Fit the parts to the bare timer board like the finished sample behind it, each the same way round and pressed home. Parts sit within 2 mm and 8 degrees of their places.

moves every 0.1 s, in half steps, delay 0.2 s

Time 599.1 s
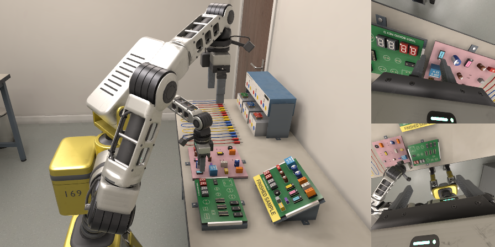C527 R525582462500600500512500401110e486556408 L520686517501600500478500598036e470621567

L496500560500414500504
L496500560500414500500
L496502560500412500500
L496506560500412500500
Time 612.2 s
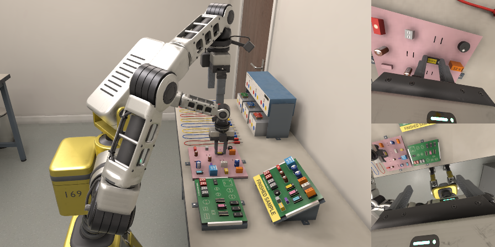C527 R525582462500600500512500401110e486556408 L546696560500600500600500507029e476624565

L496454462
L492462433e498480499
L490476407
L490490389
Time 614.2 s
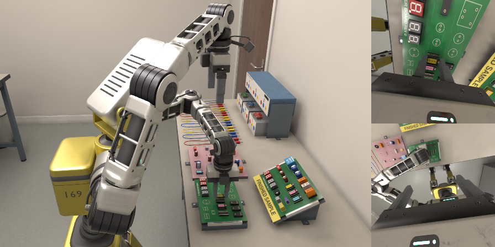C527 R525582462500600500512500401110e486556408 L537689474500600500600500507029e508621539

L500502500
hold
hold
hold
hold
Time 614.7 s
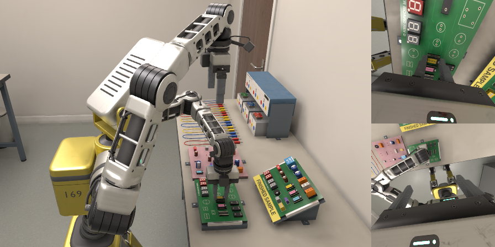C527 R525582462500600500512500401110e486556408 L536690474500600500600500507029e509622539

L500502503
L500504503
L500504500
hold
L500502500
L500504500
L500506500
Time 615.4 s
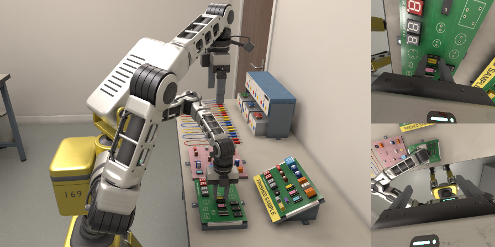C527 R525582462500600500512500401110e486556408 L537691474500600500600500507029e508622539

L500512500
L500518500
L499518502
hold
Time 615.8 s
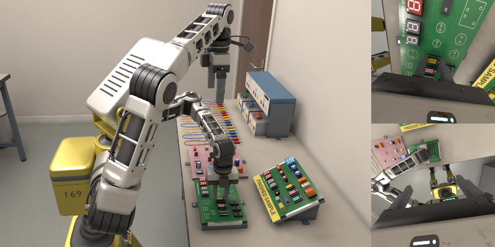C527 R524582462500600500512500401110e486556408 L537692474500600500600500507029e509622539

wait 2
L500524500
L500534500
L500534500
L500536500
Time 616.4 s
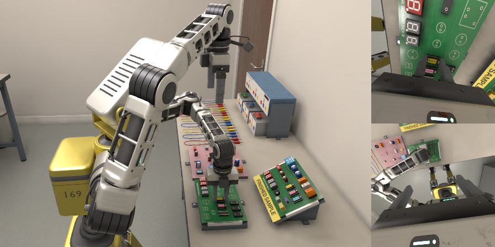C527 R524582461500600500512500401110e486556408 L537692474501600500600499507029e509623539

hold
L499534502
L499524502
L500512500
L500504500
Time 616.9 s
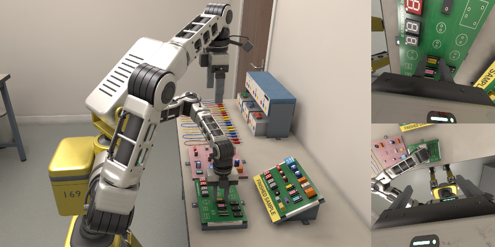C527 R524582462500600500512500401110e486556408 L537693474501600500600499507029e509623539

L500500500
L500498500
hold
hold
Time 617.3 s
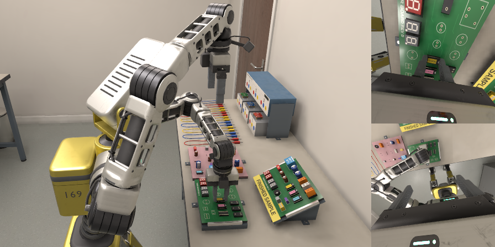C527 R525582461500600500512500401110e486557408 L537693474501600500600499507029e508623539

L500498500499500502510
L500498500499500502506
hold
hold
L499492502
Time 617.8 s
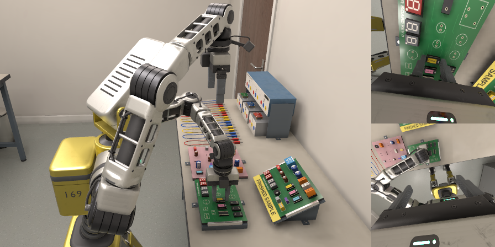C527 R525582462500600500512500401110e486556408 L537692475500600500600500507035e508623539

L499478502
L494472516e490478512
L486478538
L475488569
L466494595
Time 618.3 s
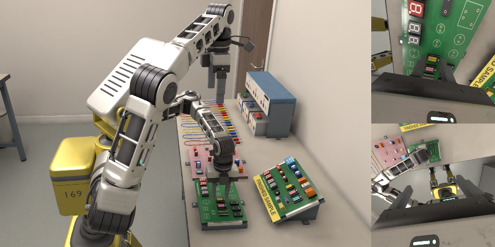C527 R525582461500600500512500401110e486556408 L536689476500600500600500507035e507621541

L460498611500500500504
L458502614
L459502612
L459502610
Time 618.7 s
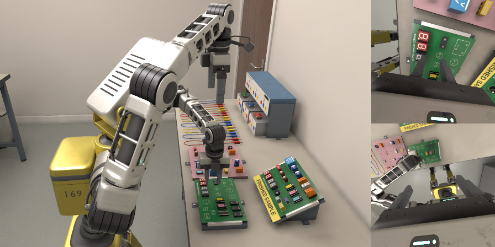C527 R525582462500600500512500401110e486556408 L529687494500600499600500507039e492620555

L466506592
L475516566
L487522536
L495524515
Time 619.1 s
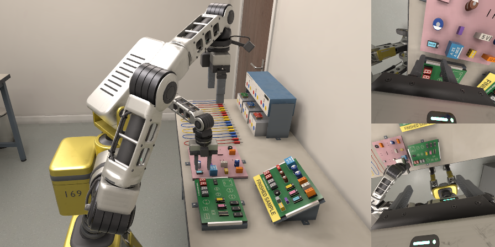C527 R525582462500600500512500401110e486556408 L521687517500600499600500507039e469622567

L500520503
L502514501
L501508498
hold
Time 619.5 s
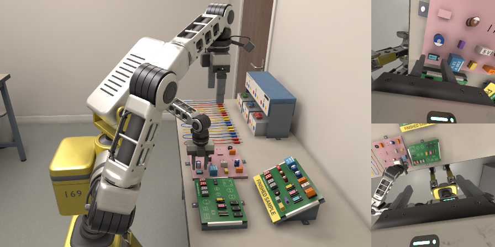C527 R525582462500600500512500401110e486556408 L519692522500600500600500507039e465623568

hold
hold
L499508502
L499514502
L502516501e506498500
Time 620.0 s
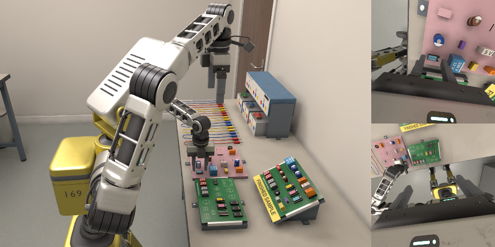C527 R525582462500600500512500401110e486556408 L519693522500600500600500507039e466623568

L502514501e508496499
hold
L500502500500500500460
hold
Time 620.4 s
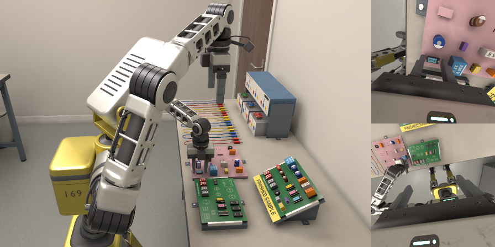C527 R525582462500600500512500401110e486556408 L519696522500600500600500507039e466623568

hold
hold
L500498500
L498486499
L501470496
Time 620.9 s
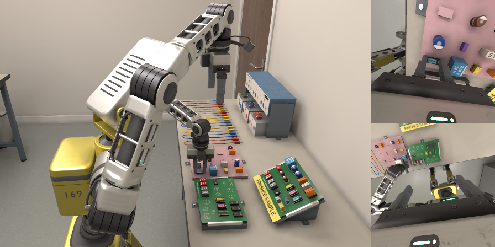C527 R525582462500600500512500401110e486556408 L519696522500600500600500507029e466623568

L505458478
L512454455
L523464425
L531480400
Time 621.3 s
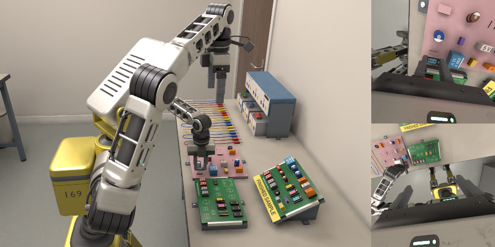C527 R525582462500600500512500401110e486556408 L520689519500600500600500507029e467622567

L534492384500500500500e612488446
Re500500500 L535498380e611488432
L535500380
L533500381
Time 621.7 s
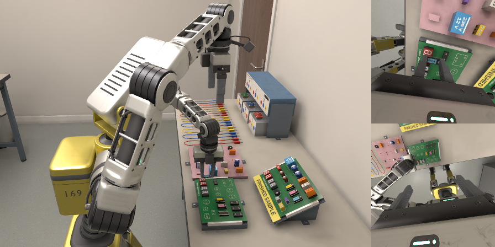C527 R525582462500600500512500401110e486556408 L527685497500600500600500507029e486619559

L533500381
L532502383e575498401
L527506402e556500413
L521512426
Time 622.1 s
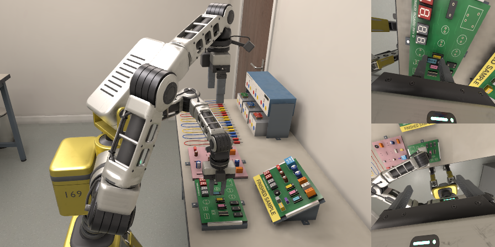C527 R525582462500600500512500401110e486556408 L534686471500600500600500507029e507619541

L512518458
L506520481
L501516496
L500510500
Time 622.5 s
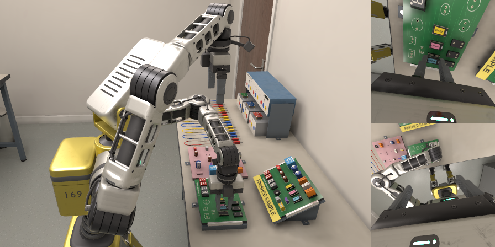C527 R525582461500600500512500401110e486557408 L538688458500600500600500507029e516620526

L502506501
hold
hold
hold
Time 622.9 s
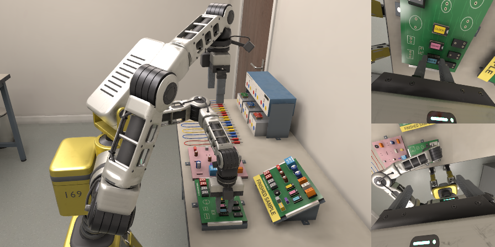C527 R525582462500600500512500401110e486557408 L538690457500600500600500507029e517622525

hold
L500500500
L499502502
hold
L500502500
L500502500
L500504500
hold
L500506500
